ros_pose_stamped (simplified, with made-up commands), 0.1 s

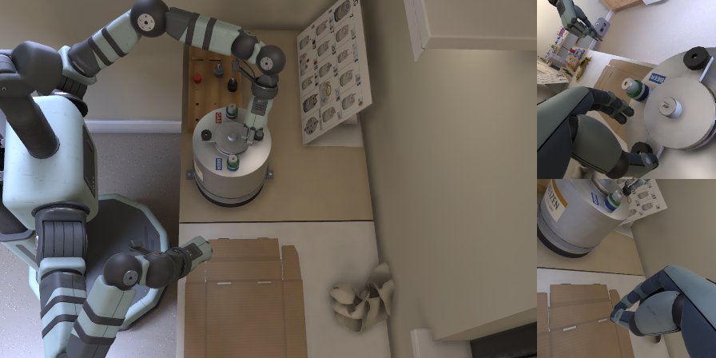R 360 -265 1047, 0 0 -100, 83 56 0, 0, tips 13 37 104, 14 46 105, 5 37 57, -8 35 50. L 533 51 1047, 0 1 -100, 37 93 1, 50, tips 14 -8 104, 20 -70 105, 5 -71 105, -8 -33 54. Base. Camera 372 -599 2264, 14 38 -91, 99 -14 9
right_pose: {position: {x: 0.3604, y: -0.2650, z: 1.0473}, orientation: {x: 0.467, y: 0.884, z: 0.000, w: 0.001}}
right_gripper: {position: 0.0000}
right_thumb: {thumb_x: 0.0127, thumb_y: 0.0368, thumb_z: 0.1039}
right_index: {index_x: 0.0136, index_y: 0.0463, index_z: 0.1047}
right_middle: {middle_x: 0.0054, middle_y: 0.0372, middle_z: 0.0570}
right_ring: {ring_x: -0.0083, ring_y: 0.0352, ring_z: 0.0501}
left_pose: {position: {x: 0.5327, y: 0.0509, z: 1.0469}, orientation: {x: -0.187, y: -0.982, z: -0.005, w: 0.000}}
left_gripper: {position: 0.0497}
left_thumb: {thumb_x: 0.0135, thumb_y: -0.0083, thumb_z: 0.1042}
left_index: {index_x: 0.0201, index_y: -0.0704, index_z: 0.1051}
left_middle: {middle_x: 0.0053, middle_y: -0.0710, middle_z: 0.1049}
left_ring: {ring_x: -0.0081, ring_y: -0.0334, ring_z: 0.0544}
base: {forward: 0.0000, left: 0.0000, turn_left: 0.000}

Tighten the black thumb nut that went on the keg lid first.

right_pose: {position: {x: 0.3598, y: -0.2645, z: 1.0477}, orientation: {x: 0.467, y: 0.884, z: 0.000, w: 0.001}}
right_gripper: {position: 0.0004}
right_thumb: {thumb_x: 0.0126, thumb_y: 0.0392, thumb_z: 0.1030}
right_index: {index_x: 0.0138, index_y: 0.0437, index_z: 0.1038}
right_middle: {middle_x: 0.0054, middle_y: 0.0372, middle_z: 0.0571}
right_ring: {ring_x: -0.0082, ring_y: 0.0353, ring_z: 0.0496}
left_pose: {position: {x: 0.5056, y: 0.0546, z: 1.0502}, orientation: {x: -0.045, y: -0.999, z: -0.005, w: 0.001}}
left_gripper: {position: 0.0507}
left_thumb: {thumb_x: 0.0135, thumb_y: -0.0080, thumb_z: 0.1044}
left_index: {index_x: 0.0202, index_y: -0.0701, index_z: 0.1052}
left_middle: {middle_x: 0.0050, middle_y: -0.0712, middle_z: 0.1048}
left_ring: {ring_x: -0.0081, ring_y: -0.0335, ring_z: 0.0548}
